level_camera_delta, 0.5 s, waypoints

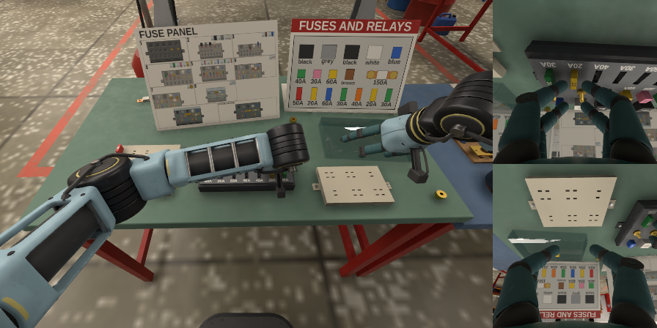R 294 371 345, -1 87 50, -100 0 -2, 41, tips 18 -29 131, 19 29 131, -19 66 131, -19 -66 131. L 67 473 377, -2 86 52, -100 1 -5, 19, tips 18 17 131, 19 -18 131, -19 -17 131, -19 17 131. Base. Head 0 52. Camera 541, 0 78 62, 100 0 0

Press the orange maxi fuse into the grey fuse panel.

R500500500t500499500i500500500m500500500r500500500 L345475489499501501499t500500499i500500500m500500500r500500500 B500500500
